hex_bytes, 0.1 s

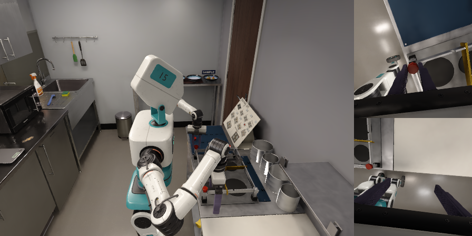R 153 736 653, 0 100 0, -2 0 -100, 128. L 134 928 1292, 0 100 0, 99 0 -13, 31. Base. Camera 1046, 0 47 88, 100 1 0

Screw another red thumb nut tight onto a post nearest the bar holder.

8008008008008008000008017FE816800800800D54800800800
